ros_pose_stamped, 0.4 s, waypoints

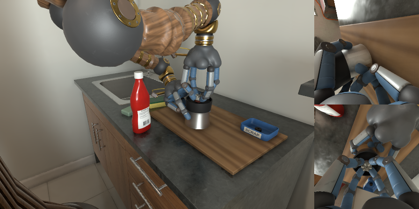R 636 -249 129, -1 0 -100, 93 -36 -1, 26, tips 0 -23 177, 23 0 178, 0 23 177, -23 0 178. L 640 -216 21, -7 -78 -62, -67 50 -56, 13, tips 0 -37 113, 71 2 179, -2 -70 179, 22 0 131. Base. Camera 140 -651 365, 55 73 -40, 80 -61 -2
right_pose: {position: {x: 0.6365, y: -0.2495, z: 0.1290}, orientation: {x: -0.825, y: -0.565, z: 0.002, w: 0.003}}
right_gripper: {position: 0.0257}
right_thumb: {thumb_x: 0.0000, thumb_y: -0.0228, thumb_z: 0.1773}
right_index: {index_x: 0.0231, index_y: 0.0000, index_z: 0.1781}
right_middle: {middle_x: 0.0005, middle_y: 0.0225, middle_z: 0.1772}
right_ring: {ring_x: -0.0231, ring_y: -0.0001, ring_z: 0.1780}
left_pose: {position: {x: 0.6397, y: -0.2162, z: 0.0206}, orientation: {x: 0.307, y: -0.846, z: 0.395, w: 0.183}}
left_gripper: {position: 0.0131}
left_thumb: {thumb_x: 0.0000, thumb_y: -0.0373, thumb_z: 0.1125}
left_index: {index_x: 0.0712, index_y: 0.0021, index_z: 0.1788}
left_middle: {middle_x: -0.0020, middle_y: -0.0700, middle_z: 0.1787}
left_ring: {ring_x: 0.0221, ring_y: -0.0002, ring_z: 0.1306}
base: {forward: 0.0000, left: 0.0000, turn_left: 0.000}

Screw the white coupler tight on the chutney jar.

right_pose: {position: {x: 0.6361, y: -0.2490, z: 0.1300}, orientation: {x: -0.978, y: -0.207, z: 0.001, w: 0.000}}
right_gripper: {position: 0.0111}
right_thumb: {thumb_x: 0.0000, thumb_y: -0.0102, thumb_z: 0.1705}
right_index: {index_x: 0.0013, index_y: 0.0003, index_z: 0.1656}
right_middle: {middle_x: -0.0014, middle_y: 0.0045, middle_z: 0.1672}
right_ring: {ring_x: -0.0021, ring_y: -0.0016, ring_z: 0.1660}
left_pose: {position: {x: 0.6396, y: -0.2159, z: 0.0191}, orientation: {x: 0.309, y: -0.847, z: 0.392, w: 0.183}}
left_gripper: {position: 0.0005}
left_thumb: {thumb_x: 0.0000, thumb_y: -0.0339, thumb_z: 0.1223}
left_index: {index_x: 0.0515, index_y: -0.0089, index_z: 0.1761}
left_middle: {middle_x: 0.0080, middle_y: -0.0509, middle_z: 0.1760}
left_ring: {ring_x: 0.0266, ring_y: 0.0005, ring_z: 0.1181}
base: {forward: -0.0001, left: 0.0000, turn_left: 0.000}
